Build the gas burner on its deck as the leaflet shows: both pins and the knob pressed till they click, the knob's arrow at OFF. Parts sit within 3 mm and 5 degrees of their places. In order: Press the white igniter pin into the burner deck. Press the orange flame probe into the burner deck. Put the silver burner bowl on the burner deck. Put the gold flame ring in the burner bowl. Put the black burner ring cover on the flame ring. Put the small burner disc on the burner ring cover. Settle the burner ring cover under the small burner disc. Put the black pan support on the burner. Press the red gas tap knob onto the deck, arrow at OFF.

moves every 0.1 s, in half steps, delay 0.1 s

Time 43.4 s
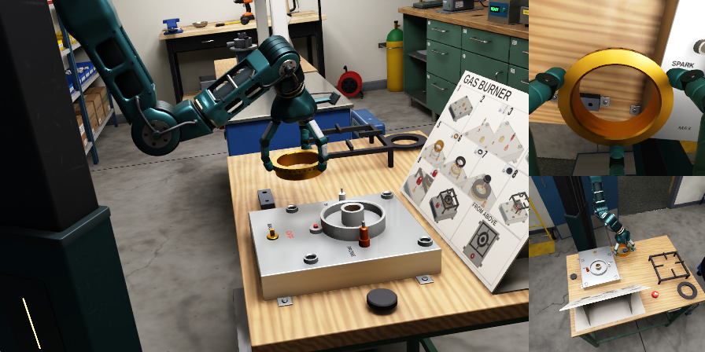C522 R507600508501600500471500404113t500434653i556532653m444532653e441567482

R545468407500508500500
R545474404500506500500
R548482404500506500500
R548492407500506500500
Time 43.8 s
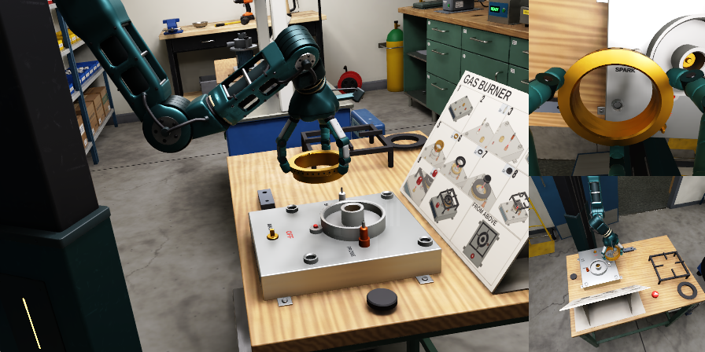C522 R516594488501600500466500406113t500434653i556532653m444532653e450564476

R548506410500506500500
R543522420499506501500
R531538445
R515544472499502499500
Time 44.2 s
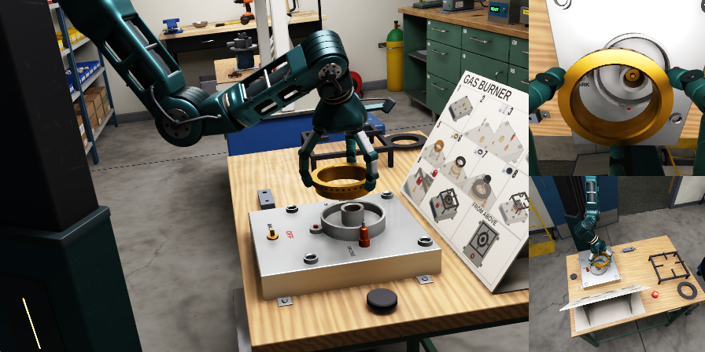C522 R526596469499600500462500407113t500434653i556532653m444532653e458559468

R503530492
hold
hold
hold
